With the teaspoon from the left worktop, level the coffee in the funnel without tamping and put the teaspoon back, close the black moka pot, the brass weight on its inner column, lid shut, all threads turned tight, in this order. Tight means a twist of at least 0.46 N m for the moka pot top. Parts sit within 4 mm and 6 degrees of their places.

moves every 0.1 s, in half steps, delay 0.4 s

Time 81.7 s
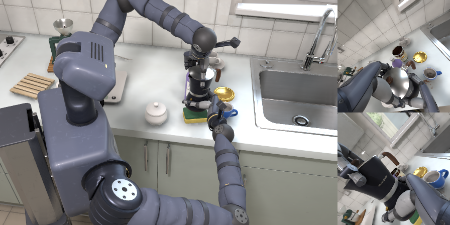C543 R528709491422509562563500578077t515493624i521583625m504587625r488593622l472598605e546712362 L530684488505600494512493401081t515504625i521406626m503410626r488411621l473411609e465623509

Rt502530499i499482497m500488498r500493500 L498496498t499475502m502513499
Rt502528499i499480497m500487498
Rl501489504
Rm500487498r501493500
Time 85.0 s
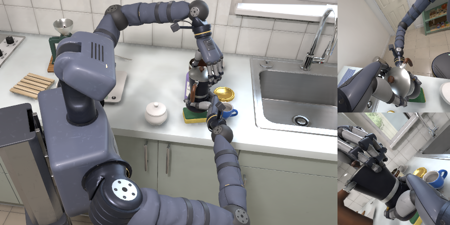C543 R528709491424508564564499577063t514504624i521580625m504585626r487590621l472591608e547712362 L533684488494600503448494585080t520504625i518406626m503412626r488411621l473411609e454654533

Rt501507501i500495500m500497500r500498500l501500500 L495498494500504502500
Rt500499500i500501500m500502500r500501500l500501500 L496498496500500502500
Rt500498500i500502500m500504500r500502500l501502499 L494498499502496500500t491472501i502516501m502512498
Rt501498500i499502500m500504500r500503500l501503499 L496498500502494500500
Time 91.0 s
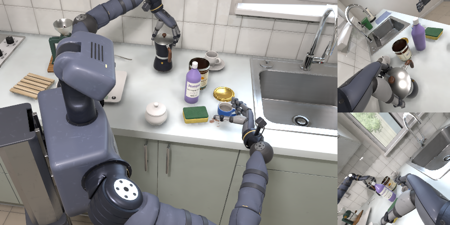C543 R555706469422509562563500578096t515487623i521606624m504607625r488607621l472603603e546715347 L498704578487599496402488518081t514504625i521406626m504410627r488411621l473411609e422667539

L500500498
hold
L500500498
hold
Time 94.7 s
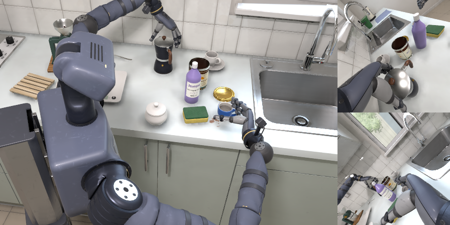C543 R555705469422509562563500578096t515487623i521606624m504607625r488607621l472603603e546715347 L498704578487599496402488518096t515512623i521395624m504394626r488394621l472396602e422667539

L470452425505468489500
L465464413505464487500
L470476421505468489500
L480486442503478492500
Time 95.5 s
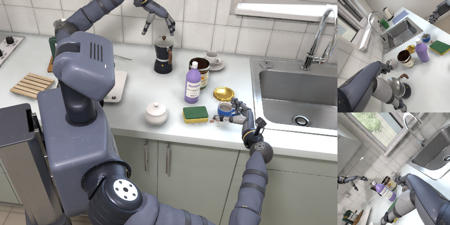C543 R555705469422509562562500578096t515487623i521606624m504607625r488607621l472603603e546715347 L490683557499600500401499486096t515512623i521395624m504394626r488394621l472396602e402675535

hold
hold
hold
hold
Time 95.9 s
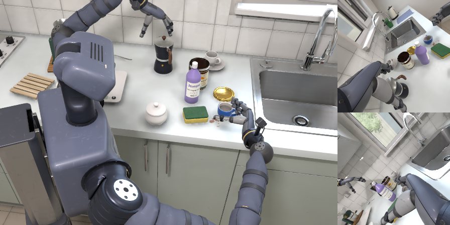C543 R555705469422509562563500578096t515487623i521606624m504607625r488607621l472603603e546715347 L489682555500600500402500483096t515512623i521395624m504394626r488394621l472396602e401676535

L502500500
hold
L500500500
hold
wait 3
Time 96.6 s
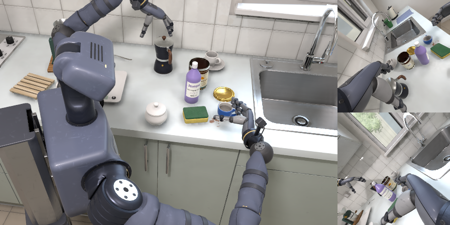C543 R555705469422509562563500578096t515487623i521606624m504607625r488607621l472603603e546715347 L490682555500600500401500483096t515512623i521395624m504394626r488394621l472396602e401676535

hold
hold
hold
hold
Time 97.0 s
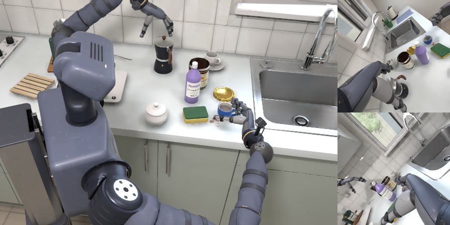C543 R555705469422509562563500578096t515487623i521606624m504607625r488607621l472603603e546715347 L490682555500600500401500483096t515512623i521395624m504394626r488394621l472396602e401676535

hold
hold
hold
hold
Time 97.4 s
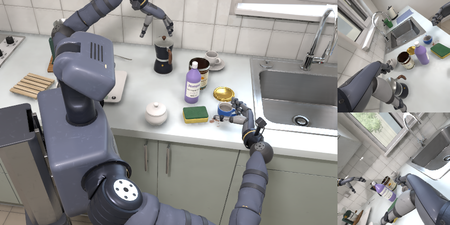C543 R555705469422509562563500578096t515487623i521606624m504607625r488607621l472603603e546715347 L490682555500600500401500483096t515512623i521395624m504394626r488394621l472396602e401676535

done
